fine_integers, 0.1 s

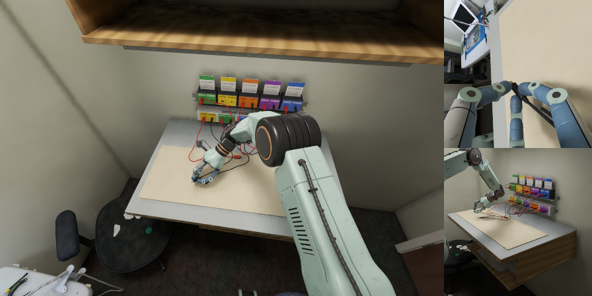R 430 379 882, -49 58 -65, 42 -49 -76, 12, tips 0 -19 147, 11 3 145, -12 4 146. Base. Head 8 50. Camera 46 221 1555, 64 9 -77, 14 -99 0
42954,37870,88208,-21625,-7961,3628,1223,0,-1934,14698,1053,286,14499,-1156,354,14582,0,0,0,1411,8713

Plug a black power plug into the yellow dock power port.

42911,37854,88479,-21613,-7960,3662,0,0,-1932,14700,-118,205,13978,71,256,14060,-3,16,0,1406,8716
